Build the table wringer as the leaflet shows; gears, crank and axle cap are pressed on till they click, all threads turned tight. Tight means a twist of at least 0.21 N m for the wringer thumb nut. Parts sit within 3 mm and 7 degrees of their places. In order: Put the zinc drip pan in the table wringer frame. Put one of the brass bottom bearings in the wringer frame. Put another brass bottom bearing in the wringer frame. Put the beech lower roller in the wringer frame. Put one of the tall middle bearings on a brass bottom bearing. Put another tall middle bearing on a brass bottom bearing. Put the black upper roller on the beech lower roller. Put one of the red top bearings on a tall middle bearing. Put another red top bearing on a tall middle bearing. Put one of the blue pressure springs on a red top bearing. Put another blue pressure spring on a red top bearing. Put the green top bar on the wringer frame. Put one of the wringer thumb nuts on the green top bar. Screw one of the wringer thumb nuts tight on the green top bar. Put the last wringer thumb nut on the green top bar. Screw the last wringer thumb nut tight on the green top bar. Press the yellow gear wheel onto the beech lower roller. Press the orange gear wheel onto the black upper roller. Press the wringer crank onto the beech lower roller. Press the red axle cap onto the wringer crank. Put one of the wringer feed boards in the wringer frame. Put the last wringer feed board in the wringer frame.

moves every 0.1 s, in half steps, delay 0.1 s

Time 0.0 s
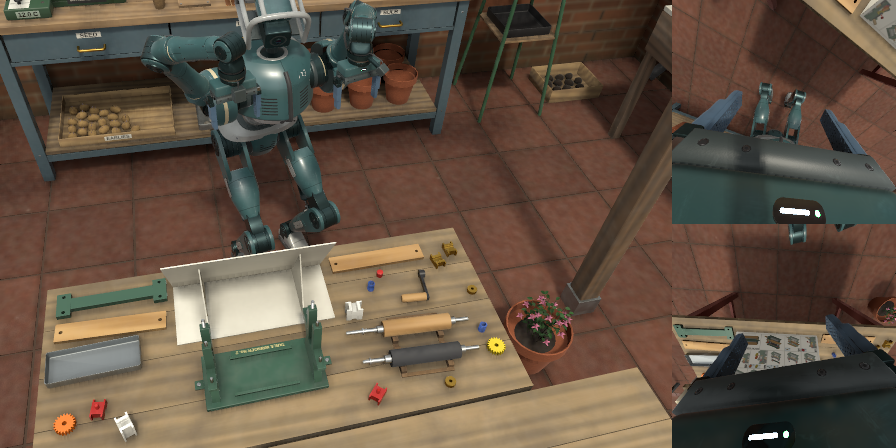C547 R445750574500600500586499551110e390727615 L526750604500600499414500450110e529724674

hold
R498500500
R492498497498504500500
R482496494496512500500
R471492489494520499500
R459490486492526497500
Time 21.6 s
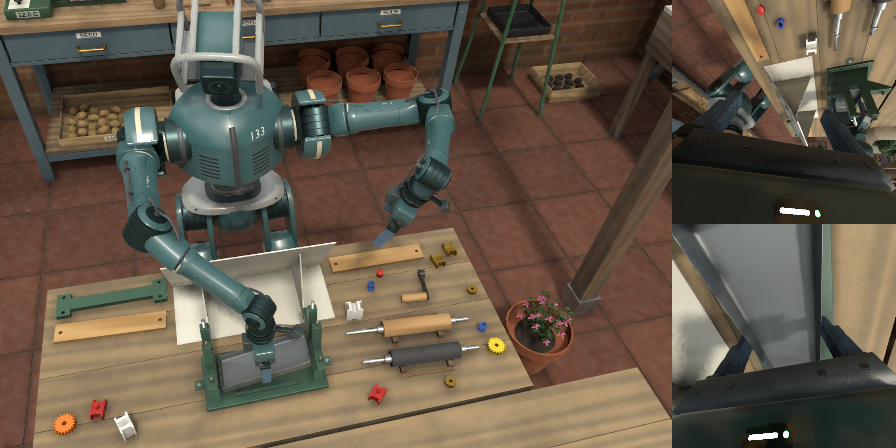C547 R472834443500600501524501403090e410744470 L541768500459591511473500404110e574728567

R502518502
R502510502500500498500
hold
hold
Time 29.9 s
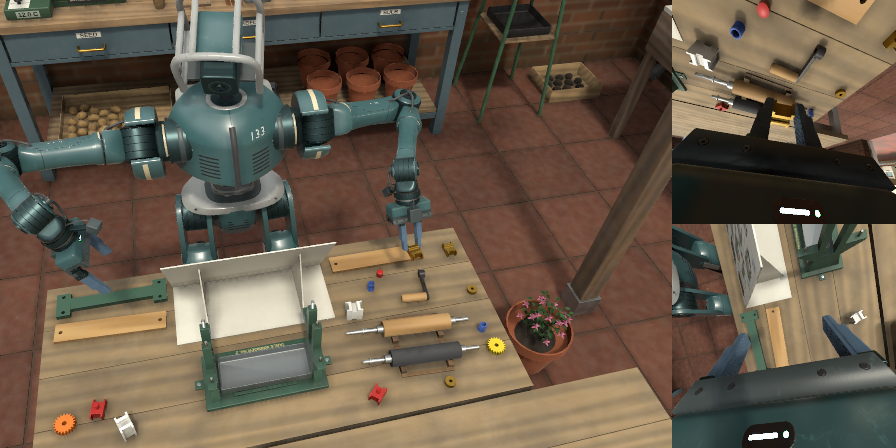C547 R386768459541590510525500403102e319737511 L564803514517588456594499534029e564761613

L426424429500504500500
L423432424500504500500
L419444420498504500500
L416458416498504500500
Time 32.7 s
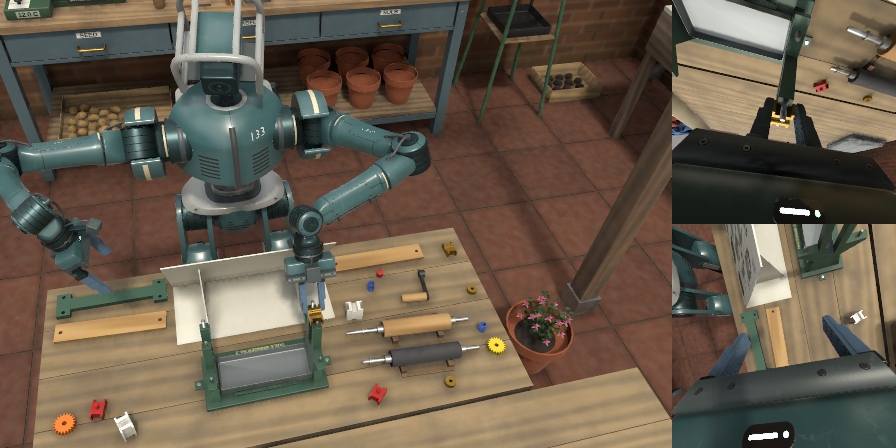C547 R386768459541590510525500403102e319737511 L501791452511587452597500524029e555728522

hold
hold
L500514500
L498530502498500500500e497508494
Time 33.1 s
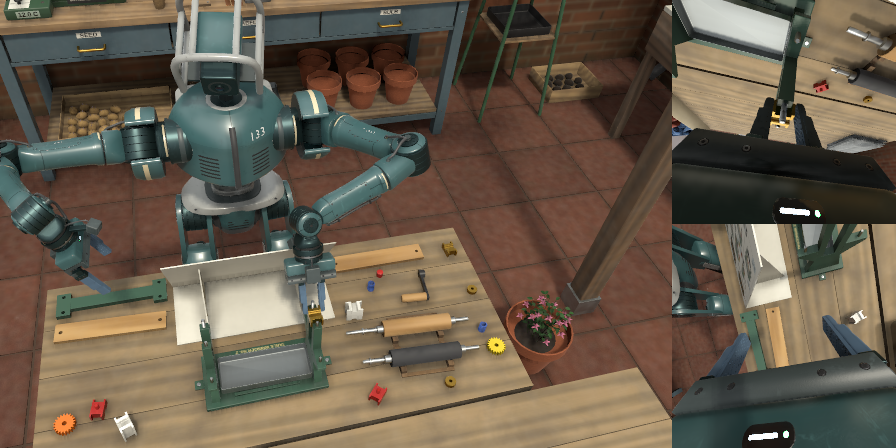C547 R386768459541590510525500403102e319737511 L501791452511587452597500524029e555729522

L498548502
L498554500
L500558500
L500558500
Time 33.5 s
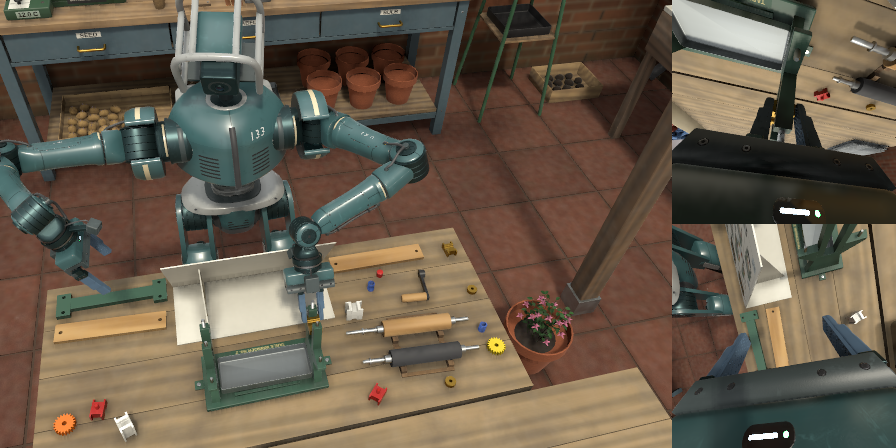C547 R386768459541590510525500403102e319737511 L501801452512587452597500524029e554732520

L500558500
L500554500e491524487
L500542500
L500532500
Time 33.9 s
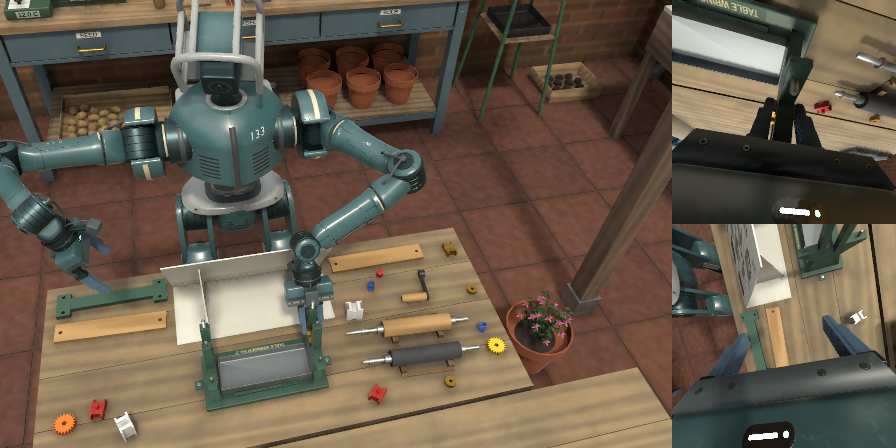C547 R386768459541590510525500403102e319737511 L501813452512587452597500524029e553739518

L500524500
L500518500
L500510500
hold
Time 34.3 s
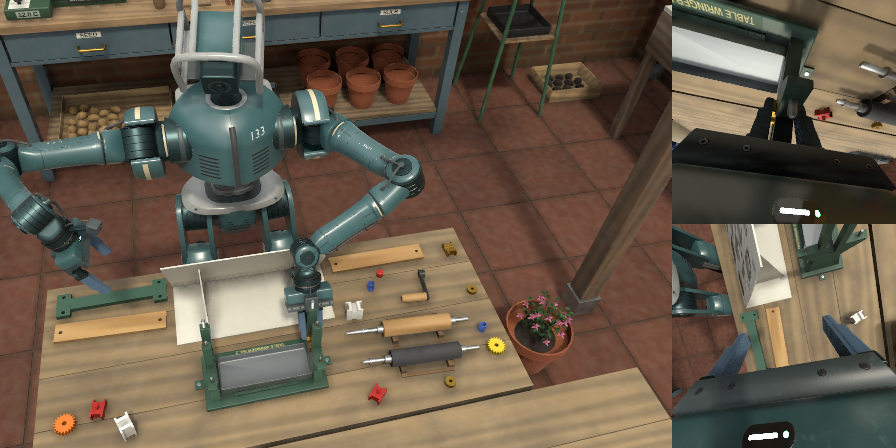C547 R386768459541590510525500403102e319737511 L501818452511587452597500524029e553742517

hold
L500502500502500500511
hold
L500502500500500500500
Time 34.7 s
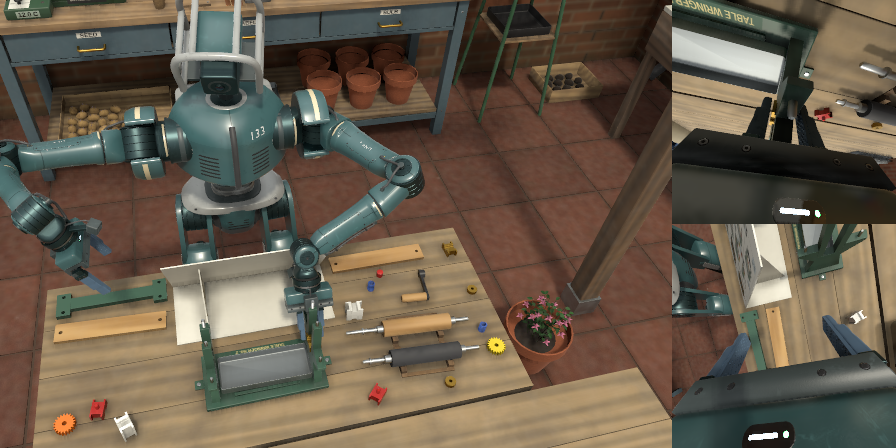C547 R386768459541590510525500403102e319737511 L501818452512587452597500524038e553742516

hold
L500496502
L499476506
L499454512
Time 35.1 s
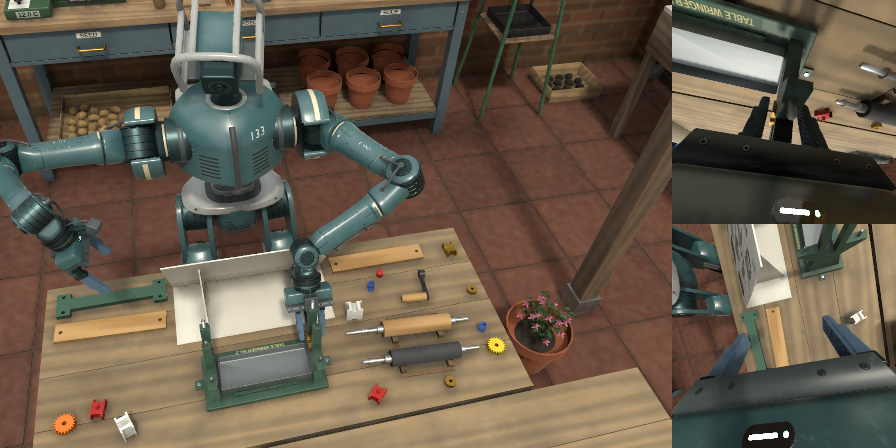C547 R386768459541590510525500403102e319737511 L501818453512587452597500524040e553742516

L496434516
L494424520e510454519
L494418522e504448518
L496418522
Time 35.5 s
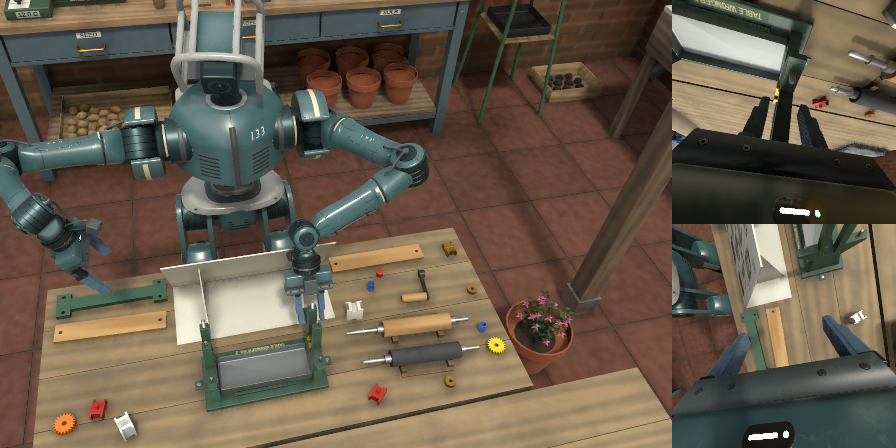C547 R386769459541590510525500403102e319737511 L500804456512587452597500524040e555735520

L505420527500502500500
L519428534502508500500
L546436549504516500500
L571444561504524500500
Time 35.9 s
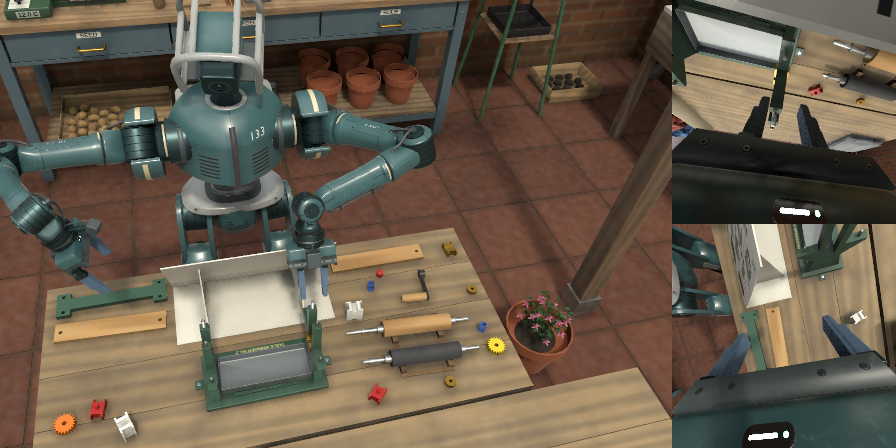C547 R386768459541590510525500403102e319737511 L501789462510587452598500521040e558727527

L590454571506528501500
L595458575506532501500
L597460578506532499500
L595460575506532499500
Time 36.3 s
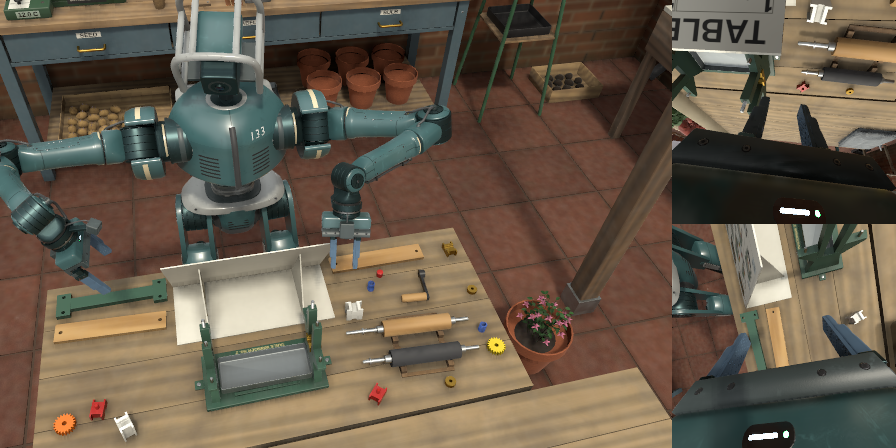C547 R386768459541590510525500403102e319737511 L521777478500589454600500499040e572730553

L592462571506530501500
L584466564504528500500
L564474550504522498500
L543482534504514498500
